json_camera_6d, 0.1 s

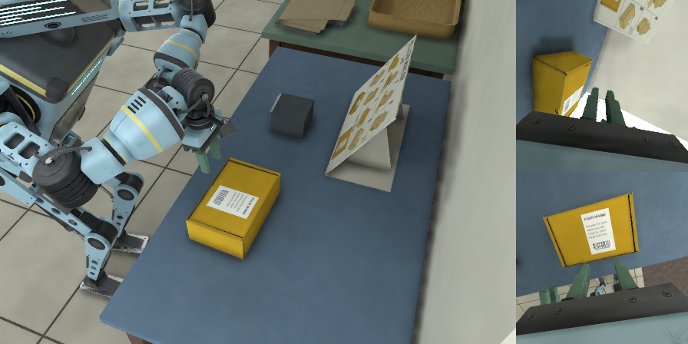R -114 -27 1080, 10 71 70, -41 67 -62, 42. L -104 -113 1215, 83 52 -19, 27 -68 -68, 14. Base. Camera 1755, -1 -68 -73
{"right": {"position": [-0.114, -0.027, 1.080], "rotation": [0.906, 0.221, -0.361, -0.410, 0.669, -0.620], "gripper": 0.042}, "left": {"position": [-0.104, -0.113, 1.215], "rotation": [0.488, -0.512, 0.707, 0.270, -0.682, -0.680], "gripper": 0.014}, "base": [0.000, 0.000, 0.000]}

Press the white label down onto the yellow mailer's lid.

{"done": true}
